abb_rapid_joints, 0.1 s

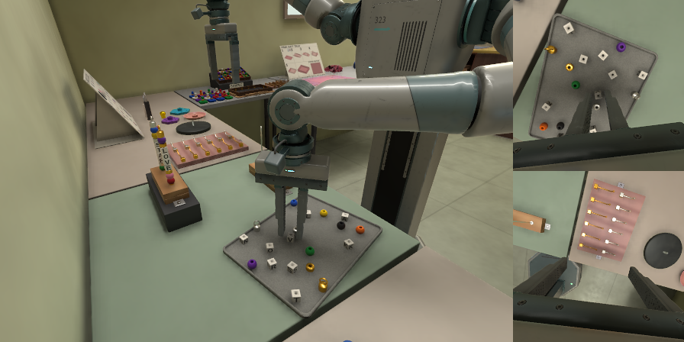R joints -19 125 14 121 116 -67 36, 459 -422 254, 0 0 -100, 0 -100 0, 128. L joints 78 25 -88 84 -101 86 -86, 664 114 32, 0 0 -100, 57 -82 0, 26. Torso joints 689. Base. Camera 970 408 400, -53 -70 -47, -78 62 -4
T_ROB_R: MoveAbsJ [-19.1,125.4,14.1,121.3,115.8,-66.6,36.5], vmax, fine, tool0;
T_ROB_R: g_MoveTo 128.0;
T_ROB_L: MoveAbsJ [77.9,24.7,-87.6,84.5,-100.9,86.3,-85.5], vmax, fine, tool0;
T_ROB_L: g_MoveTo 26.1;
Set_torso [689.3];
Set_base [0.0,0.0,0.0];

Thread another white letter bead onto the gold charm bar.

T_ROB_L: MoveAbsJ [76.9,24.6,-88.0,84.0,-101.7,85.3,-85.8], vmax, fine, tool0;
Set_base [0.0,-0.1,0.0];
